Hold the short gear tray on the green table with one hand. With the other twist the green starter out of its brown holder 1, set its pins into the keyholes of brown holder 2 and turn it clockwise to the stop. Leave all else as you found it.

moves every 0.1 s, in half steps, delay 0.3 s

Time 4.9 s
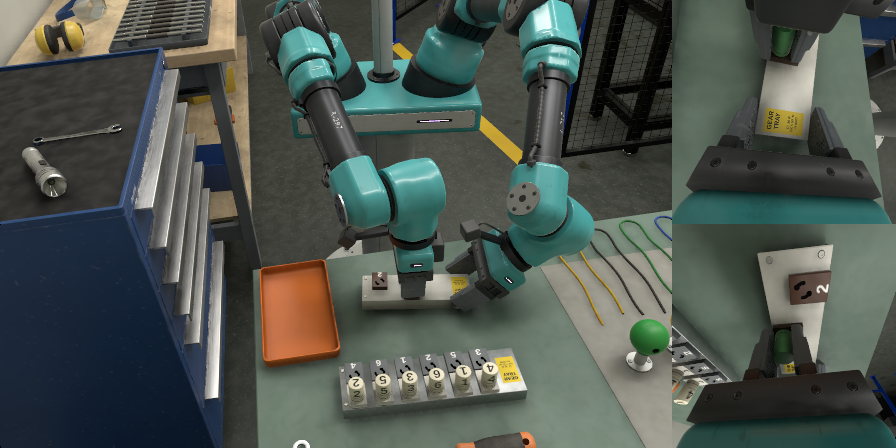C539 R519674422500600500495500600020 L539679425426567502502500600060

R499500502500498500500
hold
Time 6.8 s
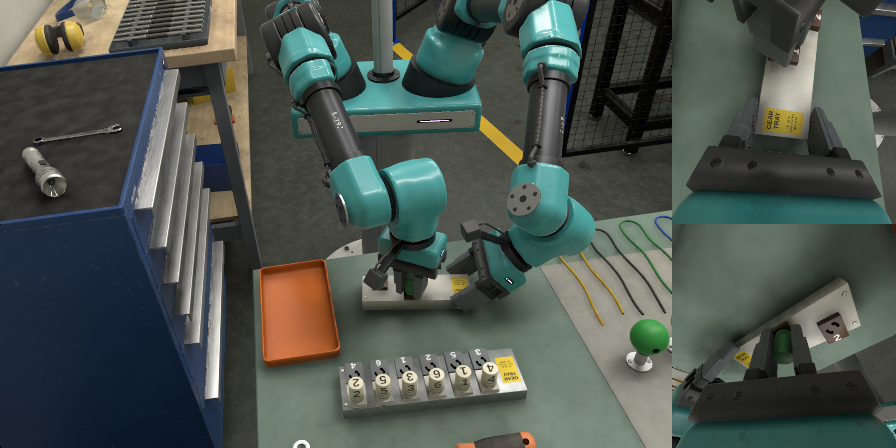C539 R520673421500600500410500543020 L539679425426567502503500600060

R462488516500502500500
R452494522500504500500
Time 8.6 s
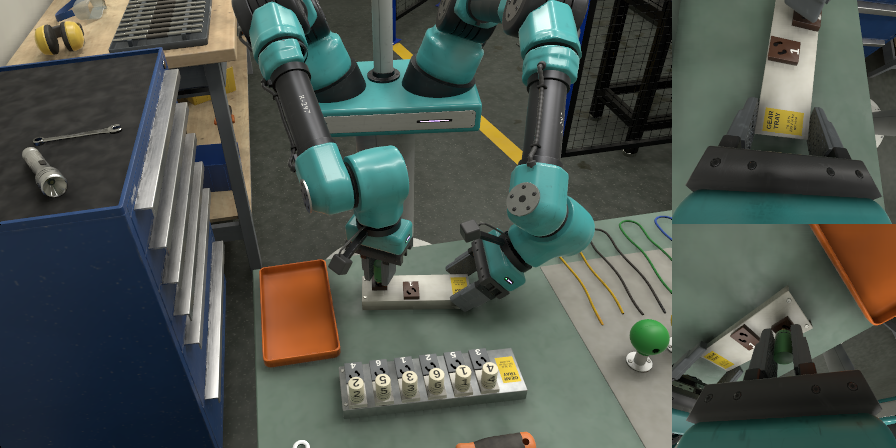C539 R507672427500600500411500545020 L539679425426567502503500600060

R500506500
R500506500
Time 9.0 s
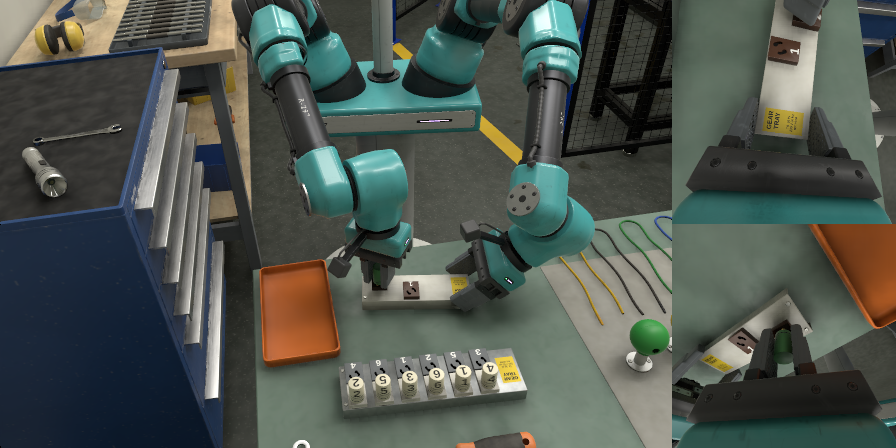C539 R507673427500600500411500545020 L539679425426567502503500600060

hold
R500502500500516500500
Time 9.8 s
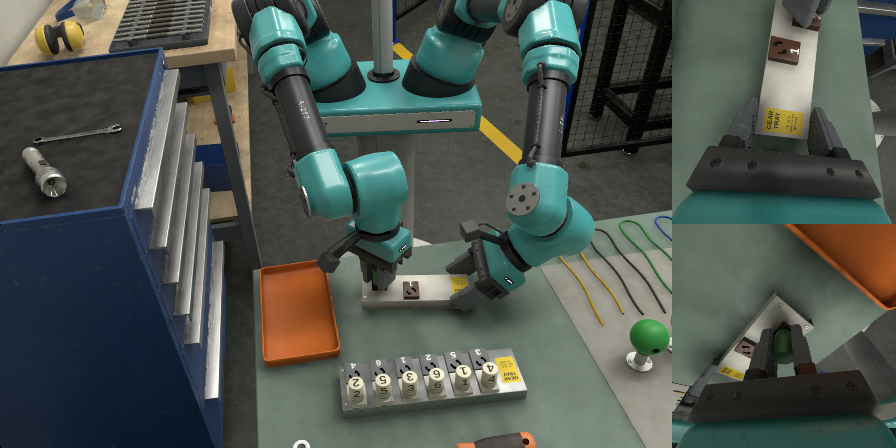C539 R507674427500600500434500575020 L539679425426567502503500600060

R500502500500564500500
R500502500500548500500
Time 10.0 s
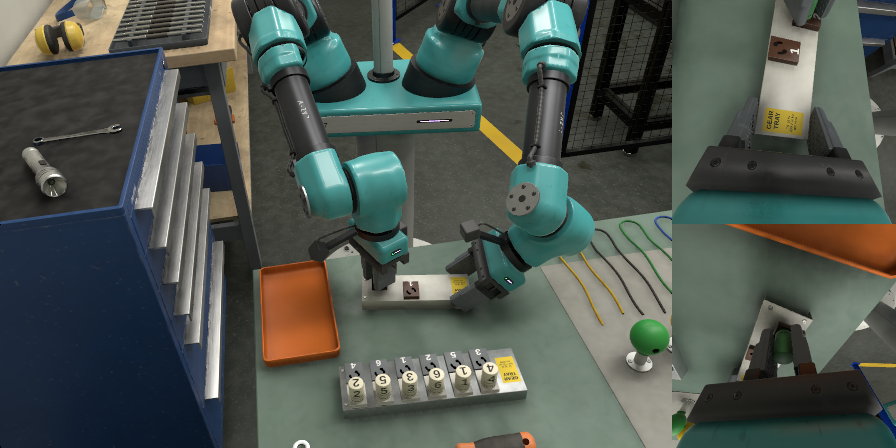C539 R507674427500600500459500591020 L539679425426567502503500600060

R500500500500534500500
R499498502500520500500
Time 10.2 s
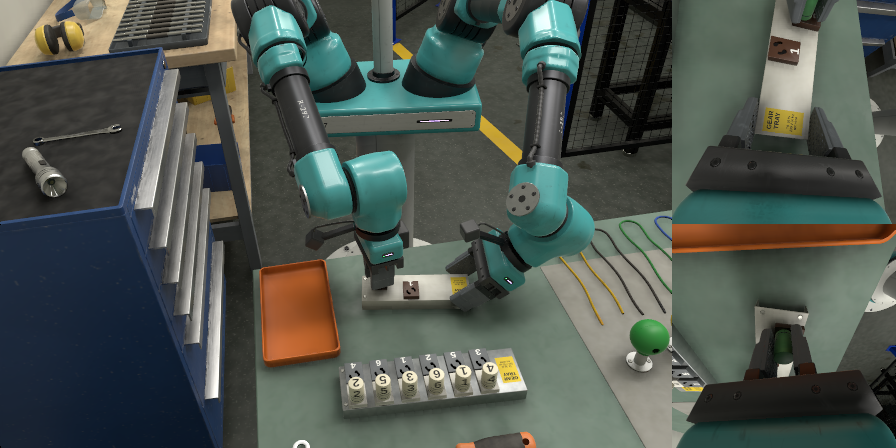C539 R507674428500600500477500597020 L539679425426567502503500600060

R499496502500510500500
R498496499500506500500
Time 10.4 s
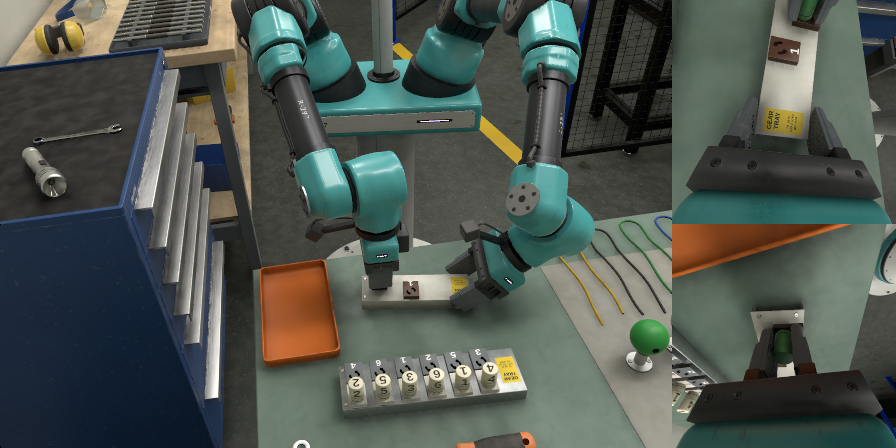C539 R507674428500600500496500600020 L539679425426567502503500600060

L502500499500496500500
hold
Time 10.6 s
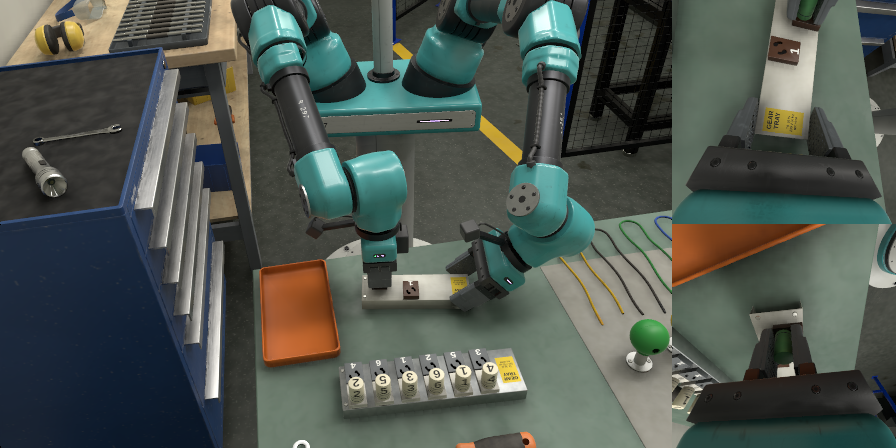C539 R506674428500600500499500600020 L539679425426567503504500600060

hold
L500500500500500500500
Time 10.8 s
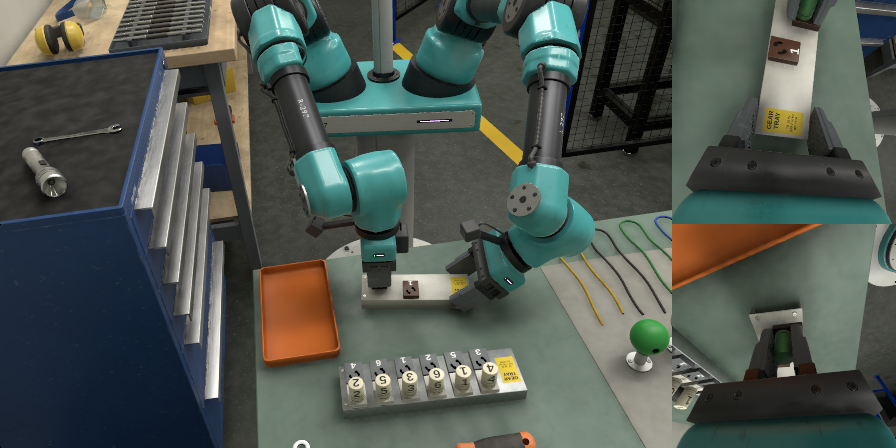C539 R506673428500600500500500600020 L539679425426567503503500600060

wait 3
L500500500
hold
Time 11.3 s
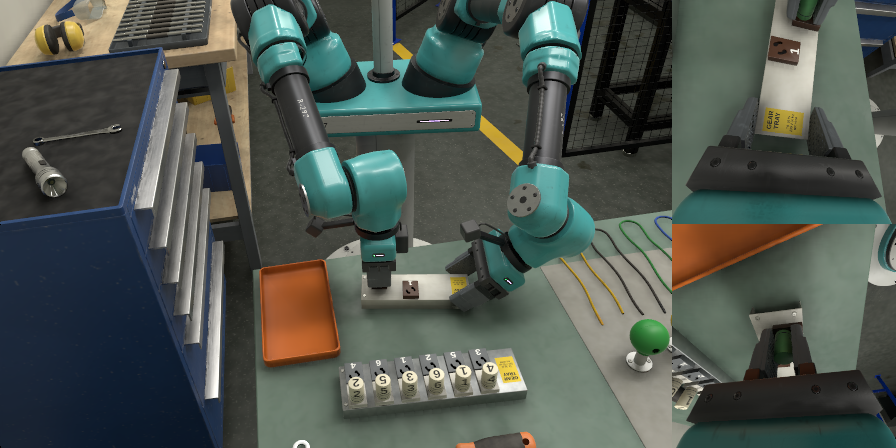C539 R506673428500600500500500600020 L538679425425567503504500600060

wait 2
R500502500500500500540 L500500500500500500534
R500504500500500500540
R500504500500502500540
R502498501500502500540 L502498501
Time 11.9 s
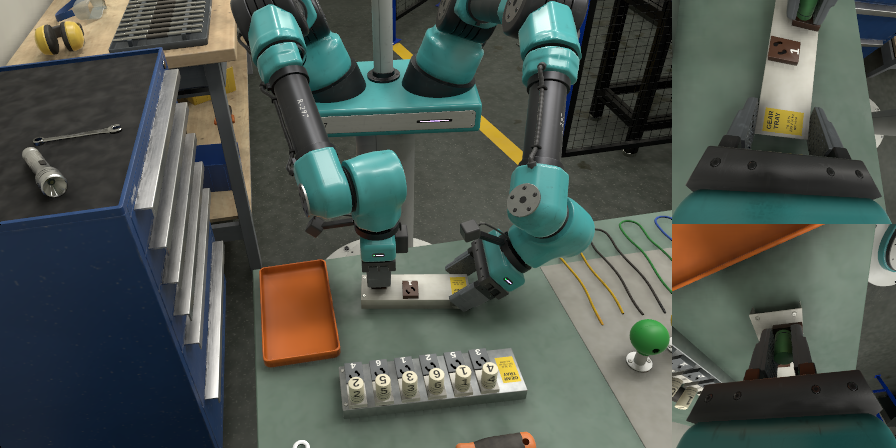C539 R506673428500600500500500600020 L538679425425567503504500600060

R502480501498500499500 L510484501500498500500
R499458502494500498500 L518466503
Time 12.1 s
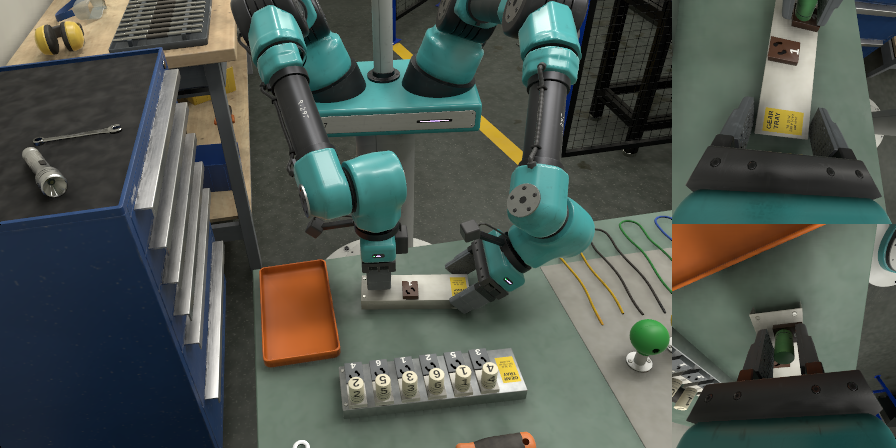C539 R506674428500600500501500600039 L538679425425567503504500600078

R497440510487500496500 L524448511
R495428517480500497500 L528438520
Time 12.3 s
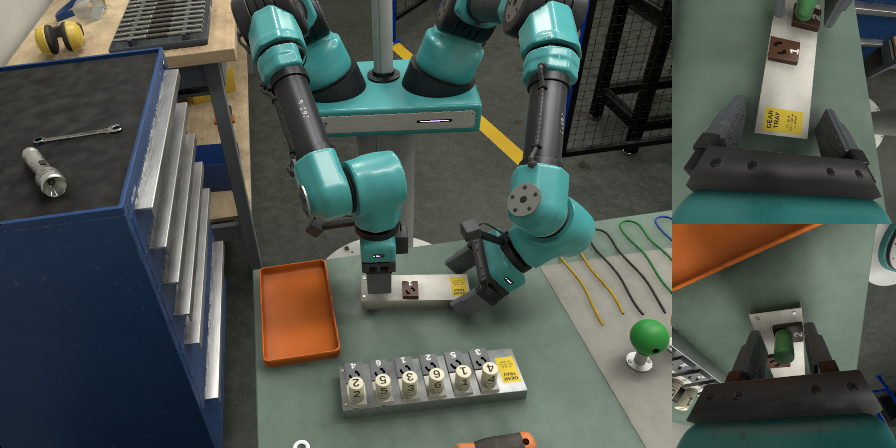C539 R506673428500600500501500600052 L539678425425567503503500600091

R494430528474500495500 L525436528
R492438535471500494500 L523438536
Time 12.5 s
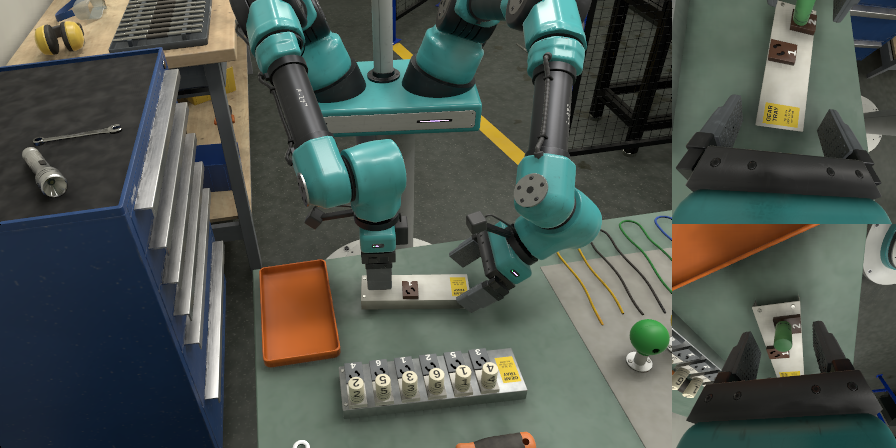C539 R506666429501600495501505600070 L542672426425567502503500600094

R490450543467500493500 L520440541
R491460545469500493500 L519444543
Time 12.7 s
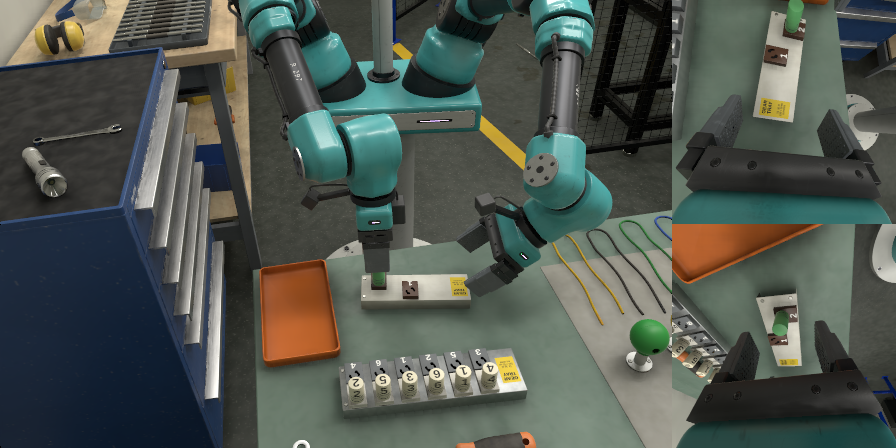C539 R506660430502599488501512599070 L544667428425567502503500600094

R493474540477500494500 L513458537
R495484532483500495500 L509470527
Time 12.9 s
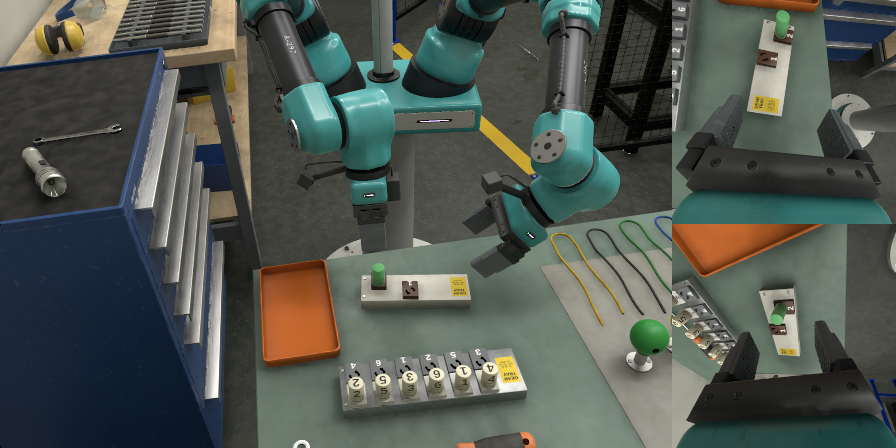C539 R505654434505597476501524597070 L547660432425567502502500600094

R496494515490500497500 L504486514
R499498504
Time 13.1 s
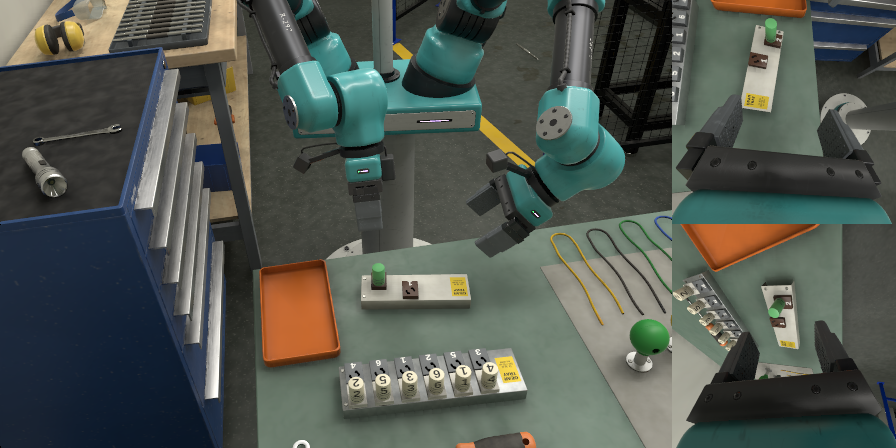C539 R504649440508593464502536593070 L549653438425567502502500600094

hold
hold
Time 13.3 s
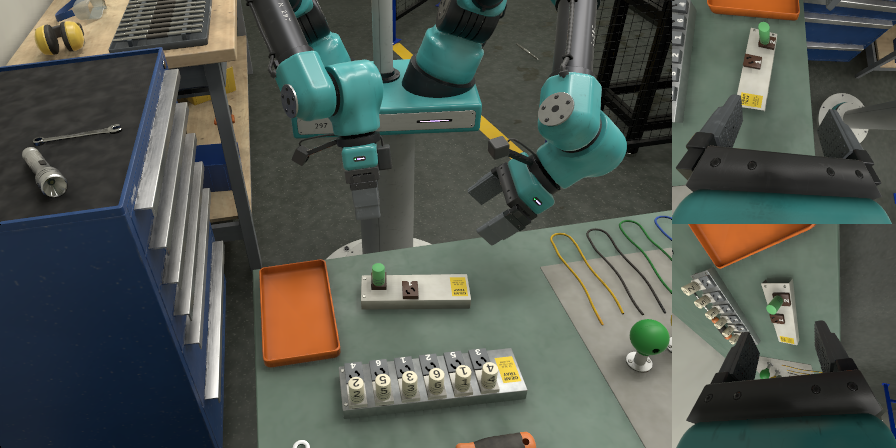C539 R503648442509591459503541591070 L549651439425567502503500600094

hold
L500498500
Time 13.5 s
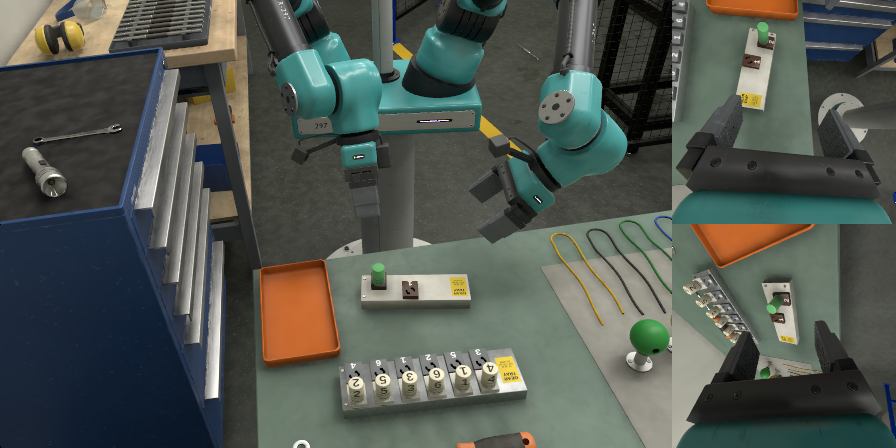C539 R503648442509591459503540591070 L549651439425567502503500600094

hold
L500498500
hold
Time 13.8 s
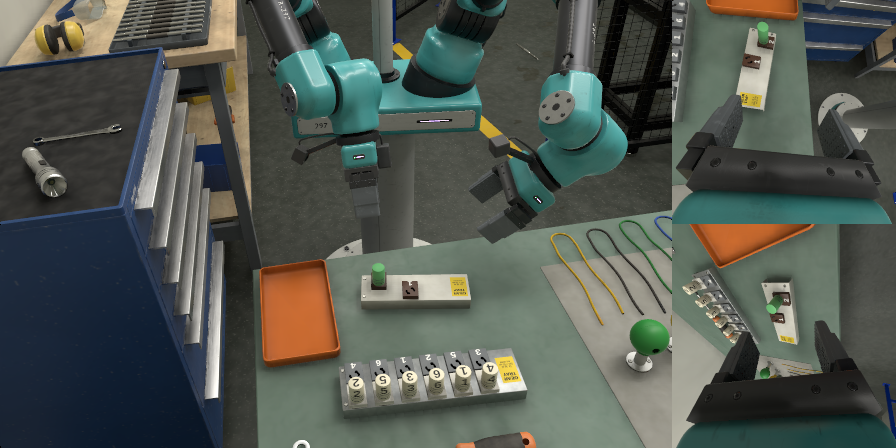C539 R503648442509591460503540591070 L549651439425567502503500600094

hold
hold
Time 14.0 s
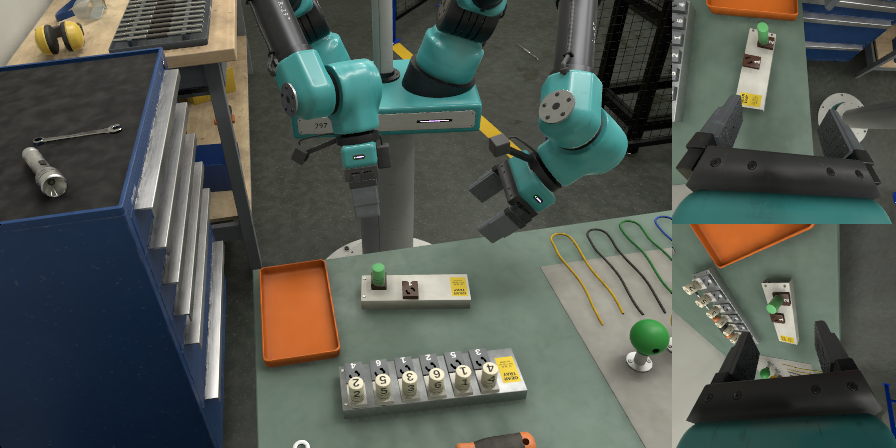C539 R503648442509591460503540591070 L549651439425567502503500600094

hold
hold
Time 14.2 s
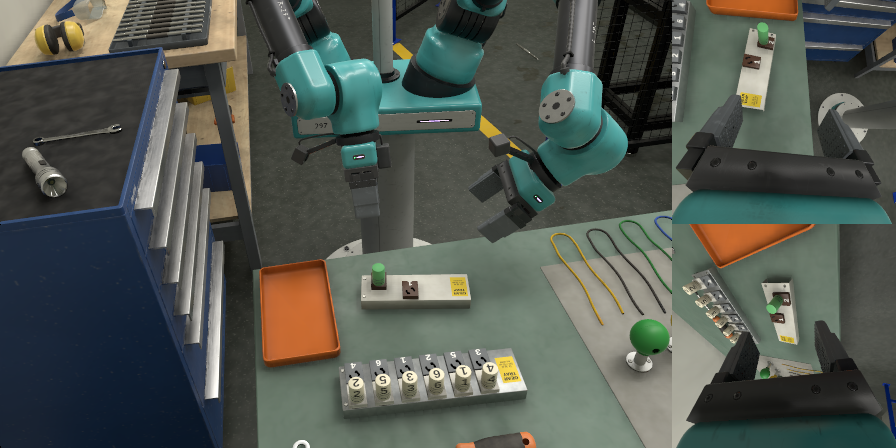C539 R503648442509591460503540591070 L549651439425567502503500600094

hold
hold
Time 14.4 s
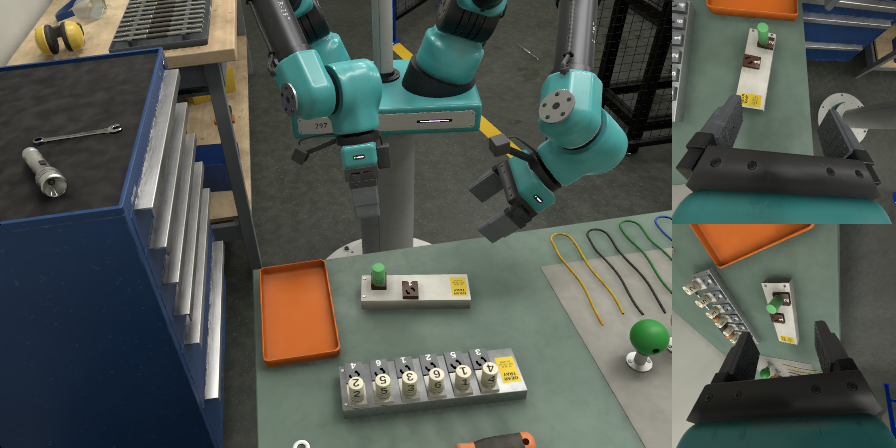C539 R503648442509591460503540591070 L549651439425567502503500600094

hold
hold
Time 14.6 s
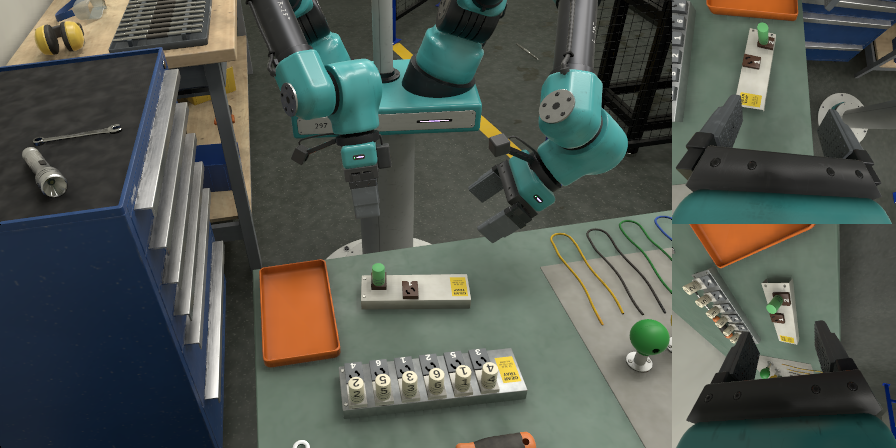C539 R503648442509591460503540591070 L549651439425567502503500600094

done
